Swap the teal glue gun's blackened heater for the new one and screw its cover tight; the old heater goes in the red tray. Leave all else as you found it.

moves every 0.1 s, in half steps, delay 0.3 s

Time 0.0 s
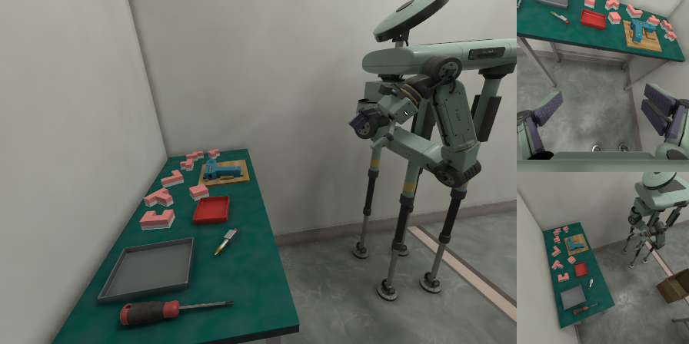C524 R569552421431571512492476597120e653588427

hold
R500496500
R500486500e500486500
R500470500e500470500
R500456500e500456500
R500446500e500446498
R500448500e500448498
R500454500e500454498
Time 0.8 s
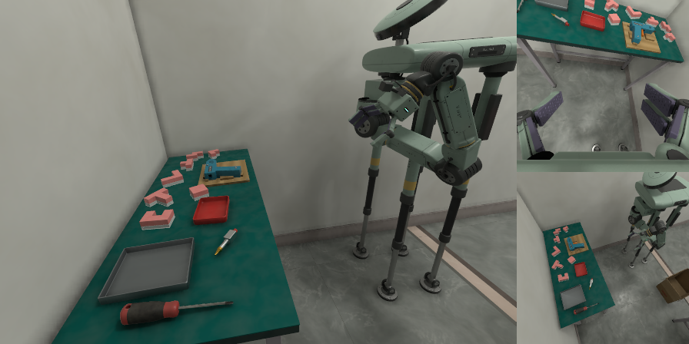C524 R569549421431571512492476597120e653585426

R500462500e500462500
R500462500e498462500
R500460500e500462500
R500464500e500464500
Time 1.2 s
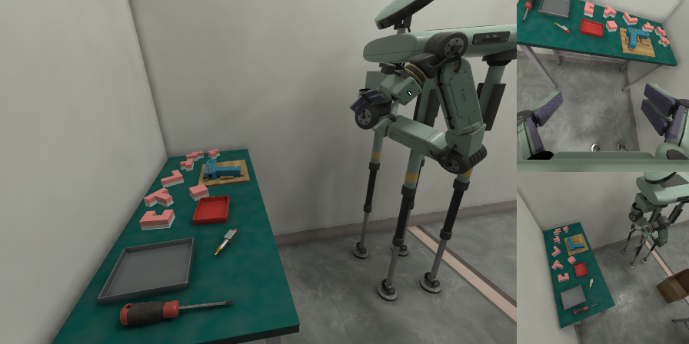C524 R569538421431571512492475597120e653572426

R500464500e500464500
R500464500e500464500
R500462500e500462500
R500464500e500464502
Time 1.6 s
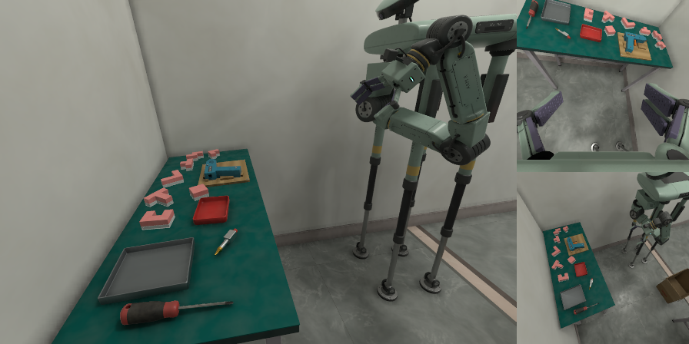C524 R569530421431571512492475597120e653565426

R500470500e500470504
R500482500e502482504
hold
hold
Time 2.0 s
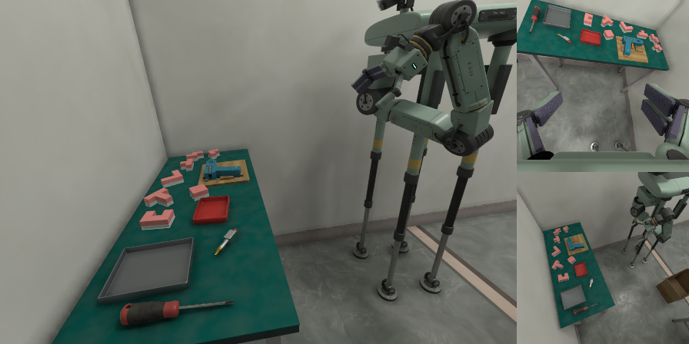C524 R569523421431571512492475597120e653559426

hold
hold
hold
R500500500 B502501502
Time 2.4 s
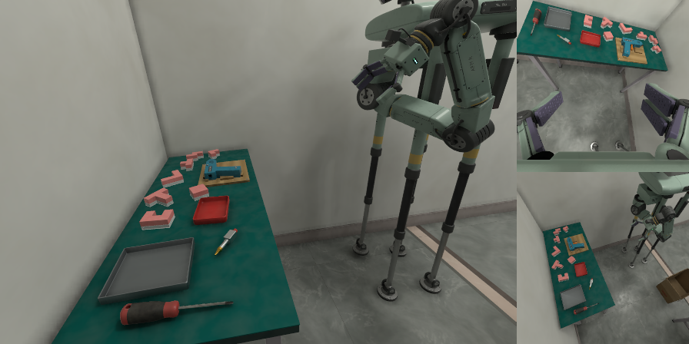C524 R569521421431571512492476597120e653556427

B508505509
B517510518
B527516528
B535521536
B542526544
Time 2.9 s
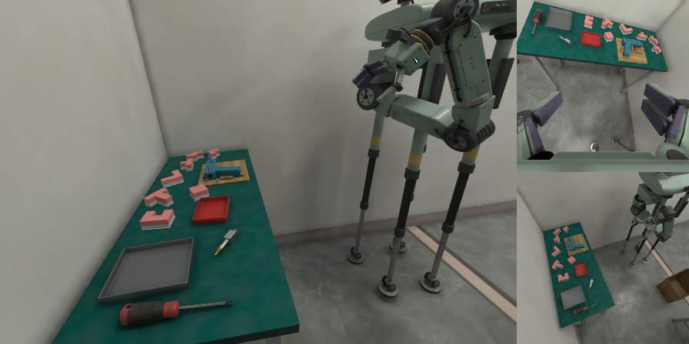C524 R569521418430571511490476597120e653556424

B548530551
B552534556
B556536560
B558538563
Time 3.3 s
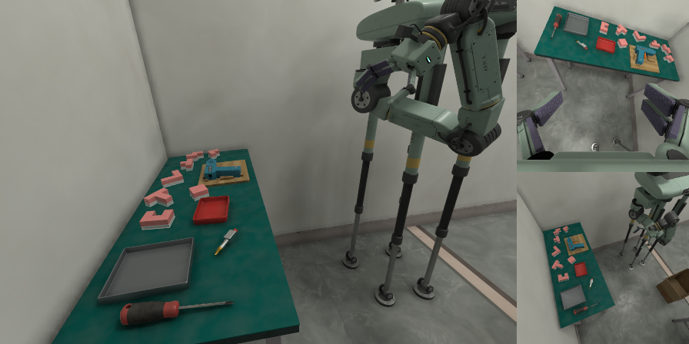C524 R566521401430571505482476595120e649556415

B559538564
B560539565
B559538563
B555536560
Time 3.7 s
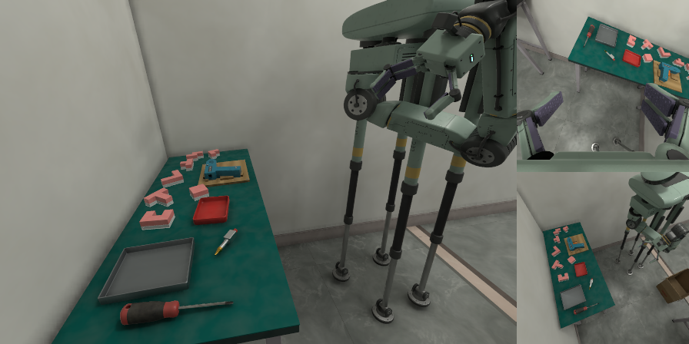C524 R565521367430571493466475591120e644556395

B553534558
B548530552
B543527545
B535522537
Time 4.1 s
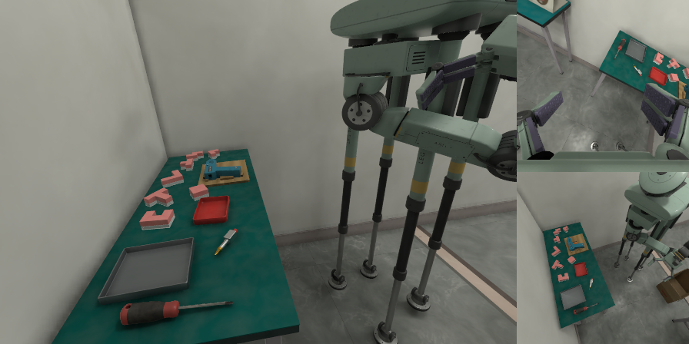C524 R570521332433571480450476583120e642556374

B528517530
B519511521
B510506511
hold
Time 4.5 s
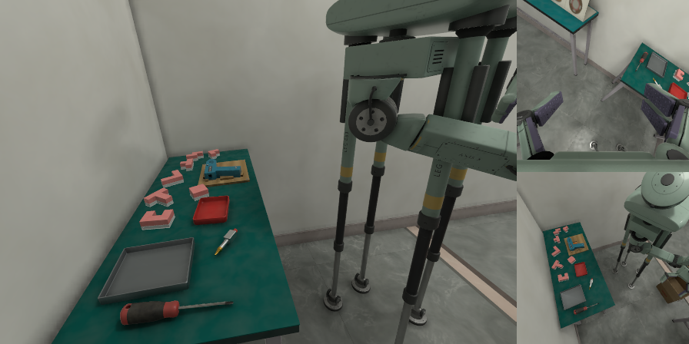C524 R578521306436571471439475575120e644556358

hold
hold
hold
hold
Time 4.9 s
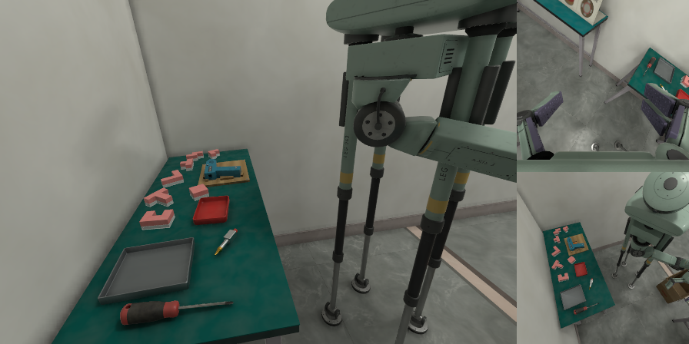C524 R581521299437571469436475573120e645556353

R484506502500500490460e510476506
R462514506502500478460e520444512
R434524510504500464460e526400514
R416532512502500454460e518364504
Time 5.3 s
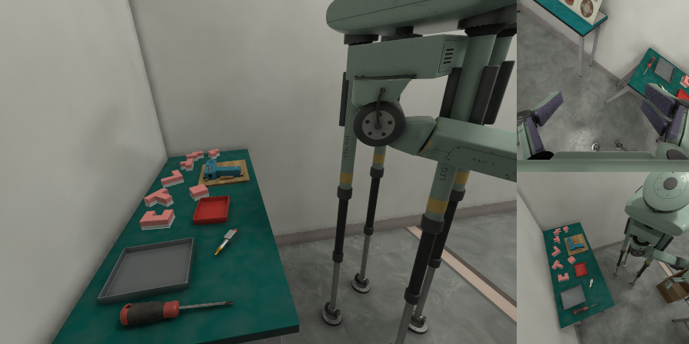C524 R581521299437571469436476573120e645556354

R404538514502502454460e492360480
R396540516500506456460e472360466
R394540516498508464460e452380450
R392538516496510472468e434404436
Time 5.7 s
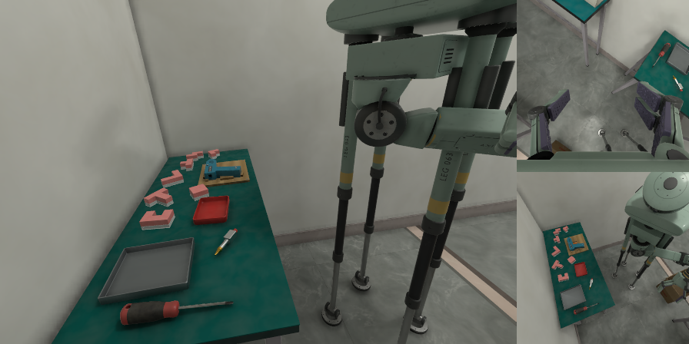C524 R569525301455584470432490573099e649538355

R390538516496512480500
R388538516496514484500
R388536514496516490500e412474420
R388536516496518496500e410494422
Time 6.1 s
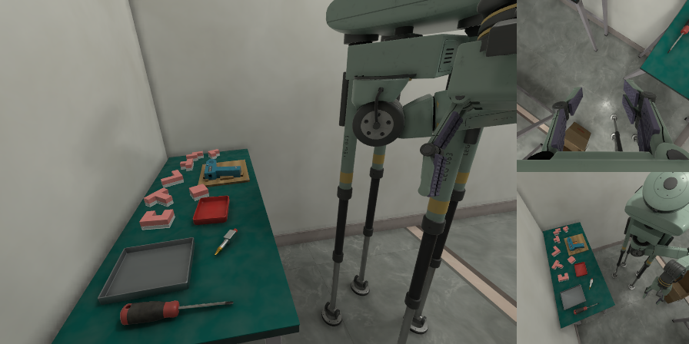C524 R547534304479593471435509576062e640512345

R388538514498518500500
R388538514498518504500
R388536516498518506500
R386536516500520506500
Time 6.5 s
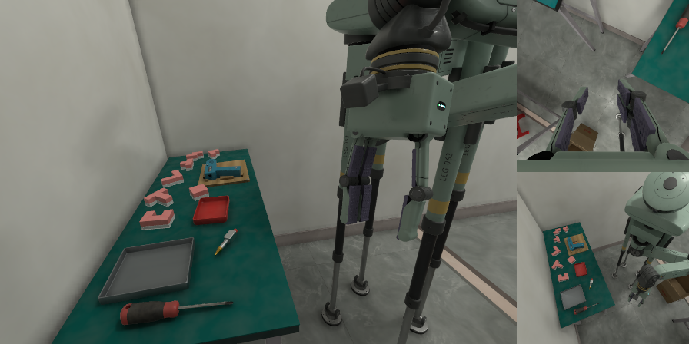C524 R524542307484594470445516582049e622505330

R386538516502520504500
R386538516504520504500
R388536516506518500500
R388538516508518496500
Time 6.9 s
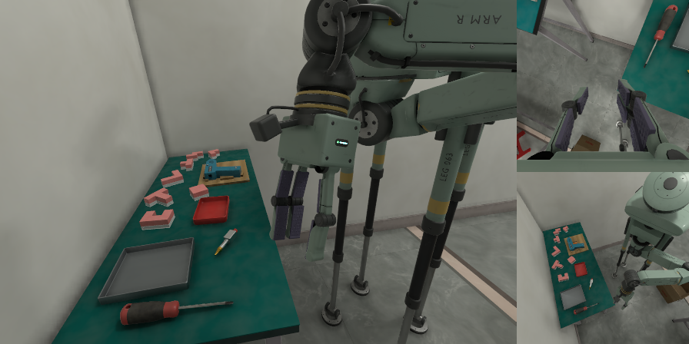C524 R502550310479594472455516588049e604505319

R386538518510518490500
R390538518510516486500
R390538518512516480500
R388540518516516472500
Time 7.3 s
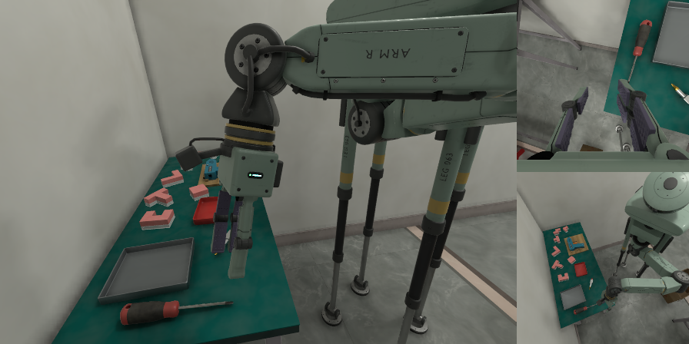C524 R479558314477595479468513594049e581507311

R392540516518514464500
R398540516518512460500
R416544516514512462500
R436552512510510468500
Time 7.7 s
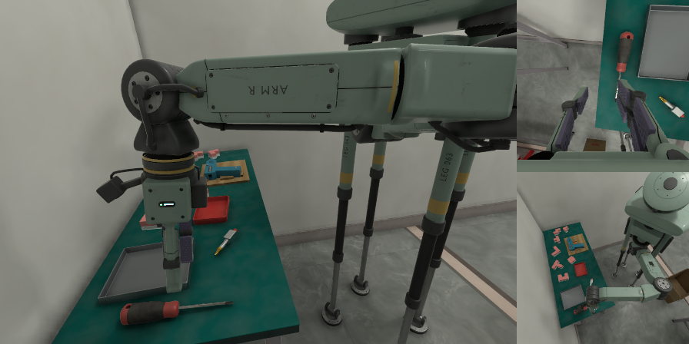C524 R456566317491599491480507598049e552510311

R462560508506506480500
R482560504
R496540502
R498516502
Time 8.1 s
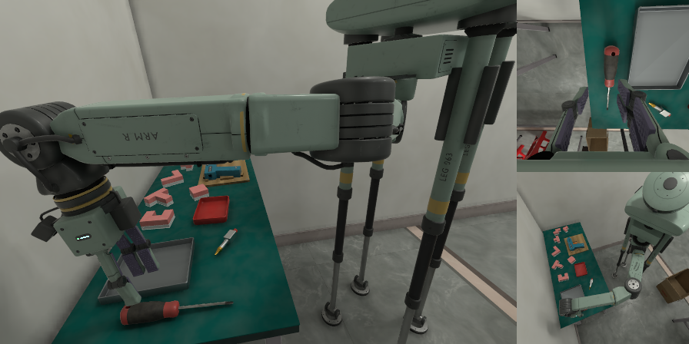C524 R439575320517598502489500599049e518517323

hold
hold
R498520508500500504500
R496540516500500506500
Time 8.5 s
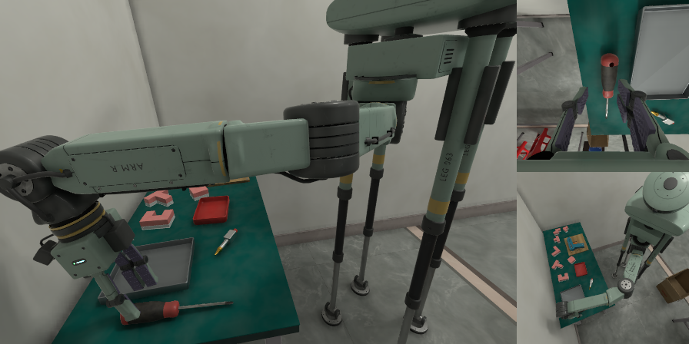C524 R437583321521598502490500599049e514522325

R498552516
R498550512500500504500
R500544506
R500536502
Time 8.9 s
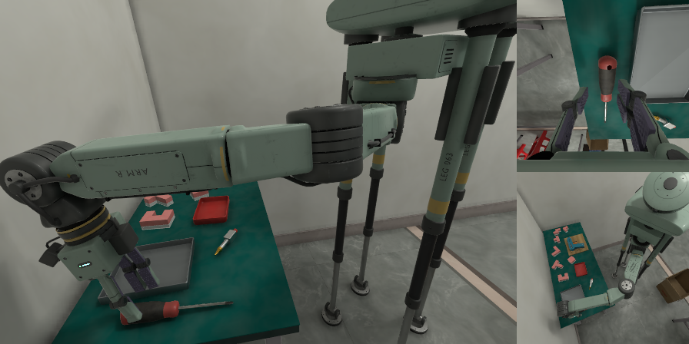C524 R436587322519598502490500599049e515524324

R500522500
R500508502500500500500
hold
R500500500500500500475
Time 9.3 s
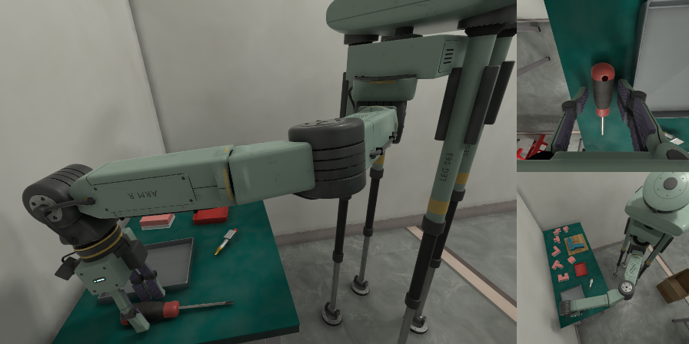C524 R436597324517599502490500599049e516528323

hold
hold
hold
hold
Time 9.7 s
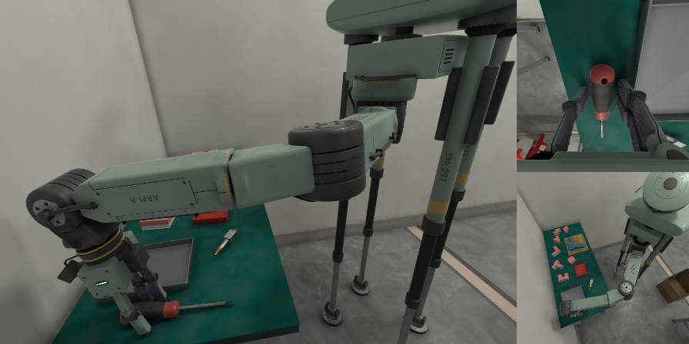C524 R436597324517599502490500599047e516528323

hold
hold
hold
R500468500
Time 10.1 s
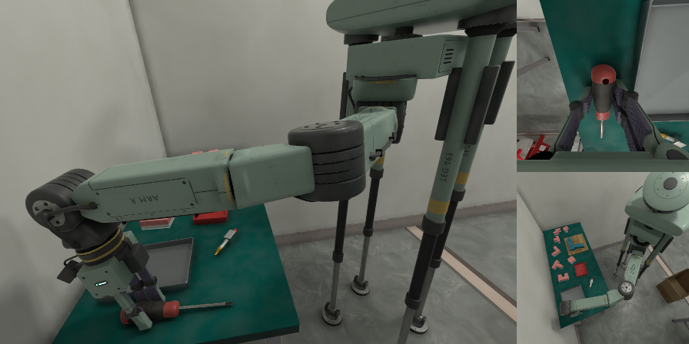C524 R436597324517599502490500599033e516528323

R500434500500502504500
R502408498498508522500
R508406498498514540500
R510402496500518552500
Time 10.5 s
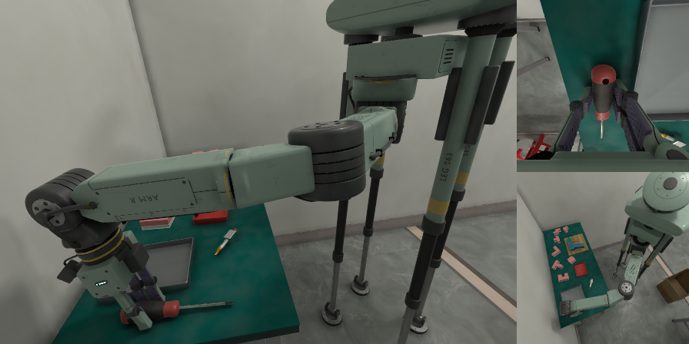C524 R436593324517599502490500599033e517525323

R510406498500520554500
R508418498502520554500
R508428498506520554500
R508436496508522554500
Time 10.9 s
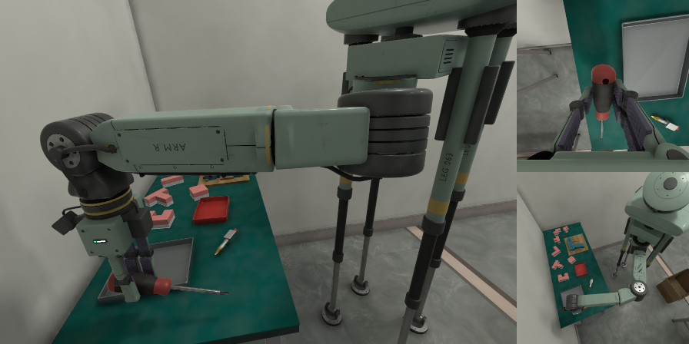C524 R437576323492600500498500600033e532518315

R508442496508522554500
R508452496510520554500
R508462496514520554500
R506474496516520552500
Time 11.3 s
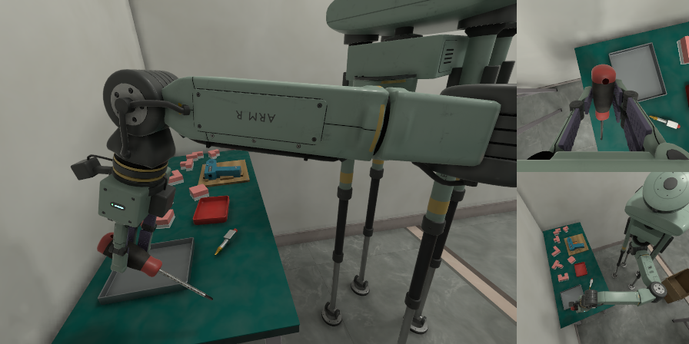C524 R439560323456589506513500599032e555520308

R504482496516520552500
R506494494516518552500
R506508494518518550500
R504520496520520550500
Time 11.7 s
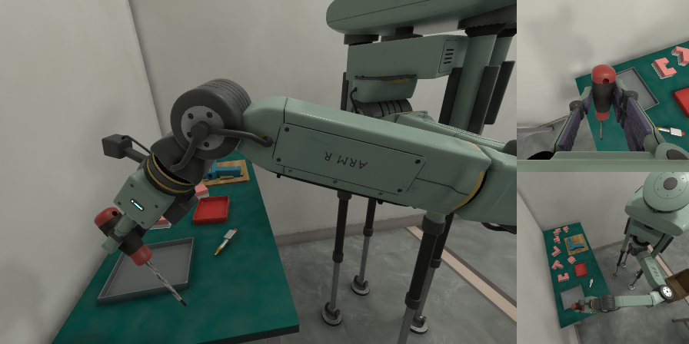C524 R440552322428566521528499596032e571538306

R502530496522520546500
R502538498516514534500
R502546500510508522500
R500546500504504510500
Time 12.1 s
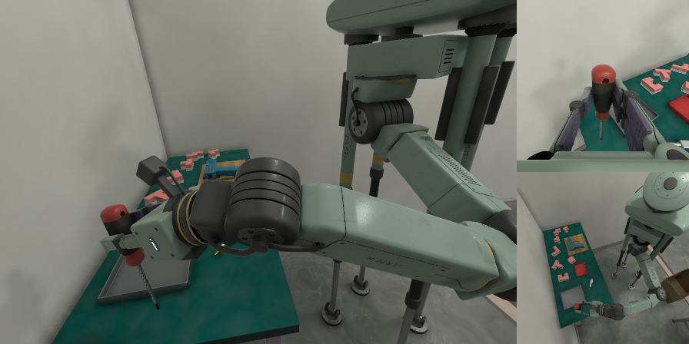C524 R442553321414532539541500591032e577568313

R500542500
R500526502
hold
hold
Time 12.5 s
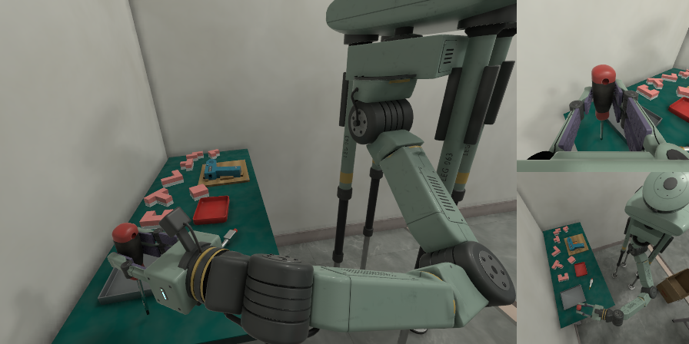C524 R442561321412512547547500588032e575586322

hold
R498502500500500500500
hold
R498502500
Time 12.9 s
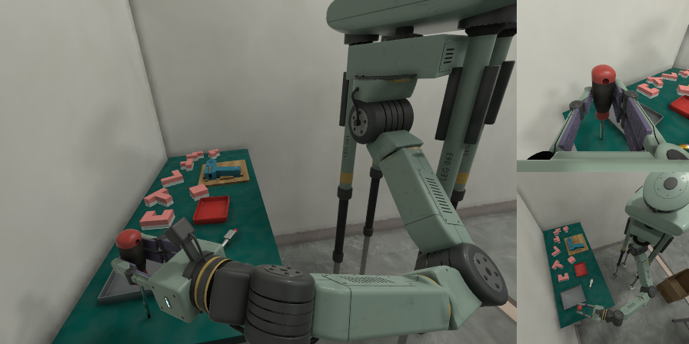C524 R442563321412511547547500588032e575588323

hold
R500500500
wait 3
R500500500500500500505
hold
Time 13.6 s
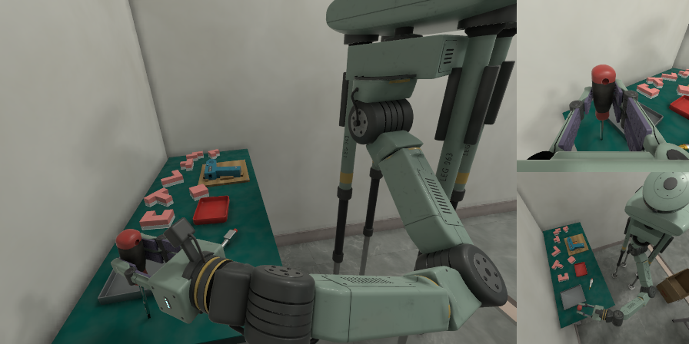C524 R442563321412511547547500588032e575588323

R500502500498500496500
R498506502494500488500
R498510502490500478500
R498510502484500470500
R498508504482500462500
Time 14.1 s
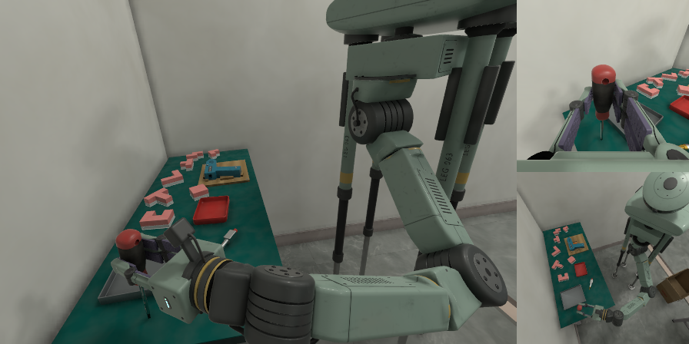C524 R442563321412511547547500588033e575587323

R498508504480502460500
R498508504482502458500
R498506502482500458500
R498506504482500460500
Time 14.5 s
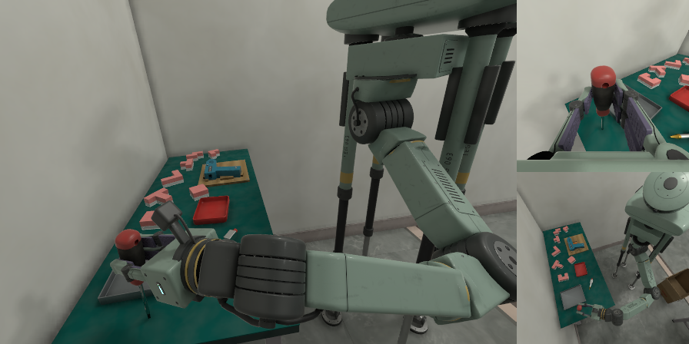C524 R442563321416531544547501588033e576575316

R498506502480500460500
R498506504480500460500
R498506504482500458500
R498506504482500460500
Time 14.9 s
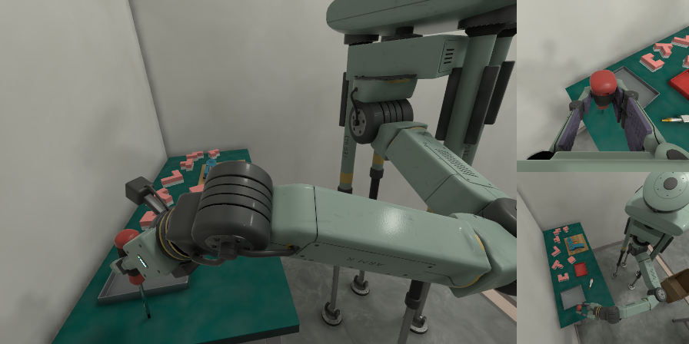C524 R442562321428558538547501588033e571555308

R496506504480500456500
R492506506478500454500
R488506508478500454500
R486506510476500452500
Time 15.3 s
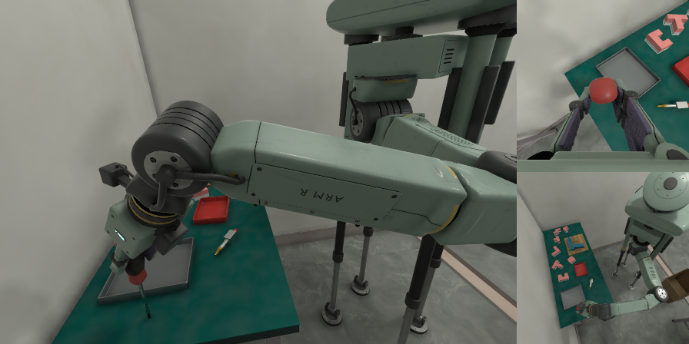C524 R441562321449581527547501588033e558532306

R486506510476500452500
R486506510478500454500
R488504508480498460500
R492504506484498470490
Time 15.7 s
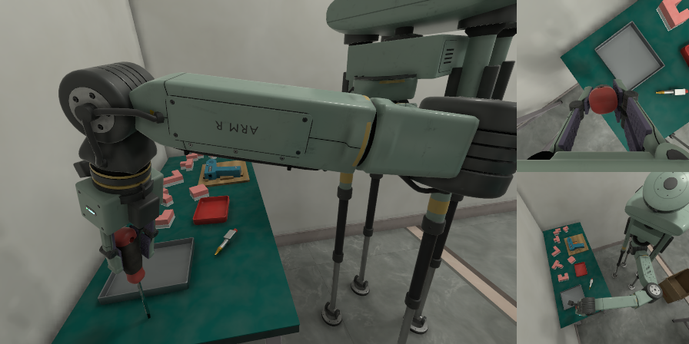C524 R439562322473595514548501588033e544520310

R496504504492500484500
hold
hold
R502504500
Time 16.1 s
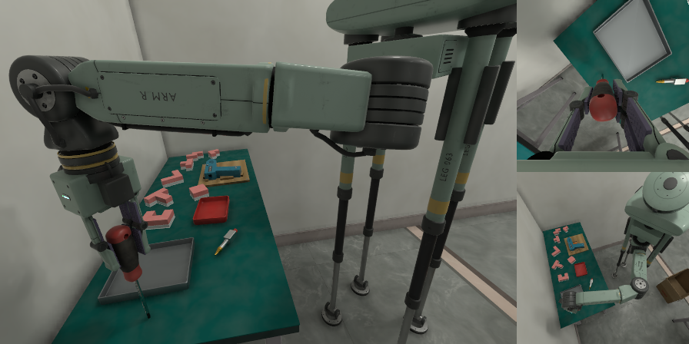C524 R436562324500600499547501588032e525511320

R502506500
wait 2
R502484500502508496500
R502458500502518496500
R500422504500538498500
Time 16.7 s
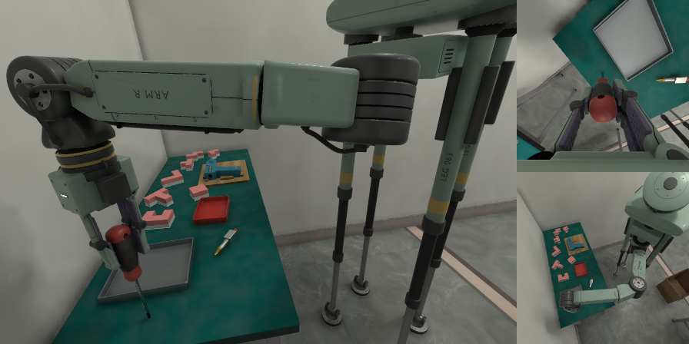C524 R436562324500600499548501588032e526511320

R504402512498556502500
R520412538496568508500
R536440568492570514500
R546470590488566516500
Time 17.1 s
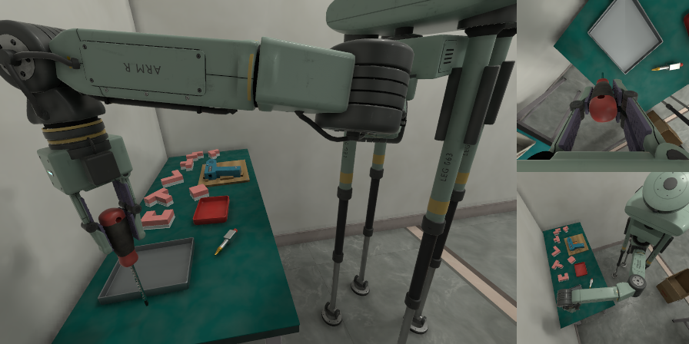C524 R436551324502600499564500577032e524508322

R550492602488560516500
R550504604488556516500
R550506606488558516500
R550506606488560516500
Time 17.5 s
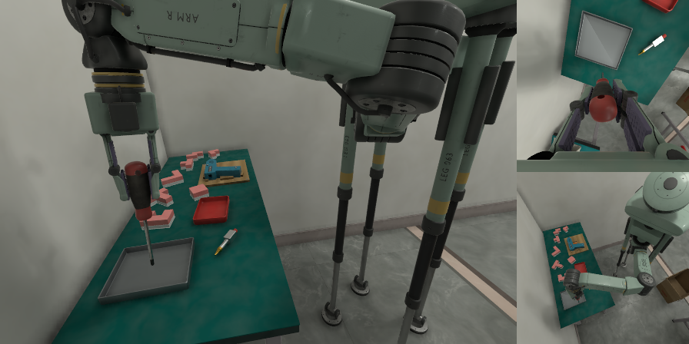C524 R444540339490599493591512539032e533501320

R548508608488562514500
R546510606486562512500
R544508608486566510500
R542506614486570508500e476514502
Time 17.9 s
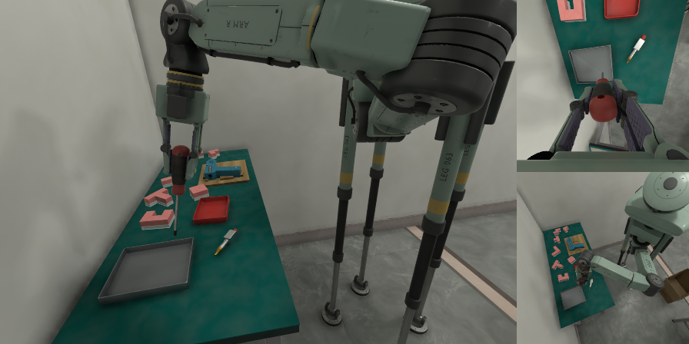C524 R454541361474596491597525496032e542501316

R538506614486572504500
R532504616484572502500
R526502618484574500500
R520498616486574496500
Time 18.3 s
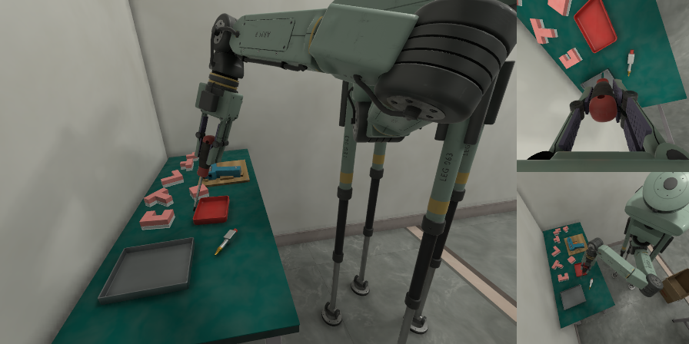C524 R464542383464593495581529449032e541502316

R514496618486576494500
R508494618484576492500
R502494622484576488500
R496494616486570486500
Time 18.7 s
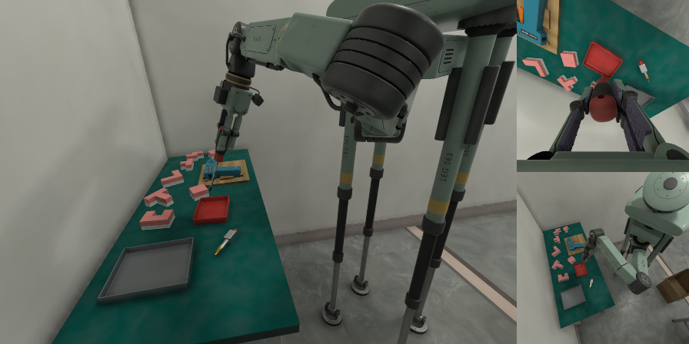C524 R469542407465593503544520412032e528501322

R494494614486568486500
R492492616486566486500
R490492616486564484500
R490494616486562484500
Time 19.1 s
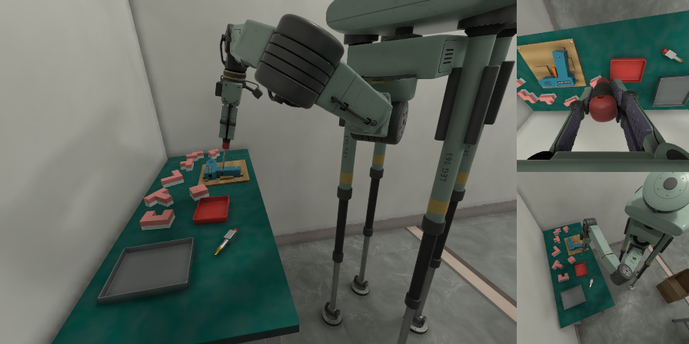C524 R469541432477597508494507400032e509499338

R488500612486560484500
R490514602488554486500
R492532584490542488500
R494544548496524494500
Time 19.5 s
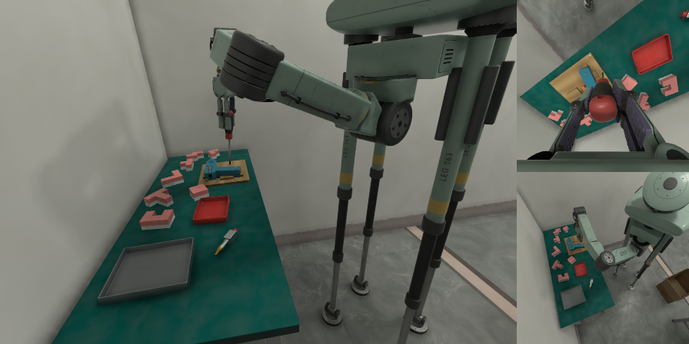C524 R467540456492600505450500413032e492499363

R498544518
R500528502
R500510500
R498500498500500500500
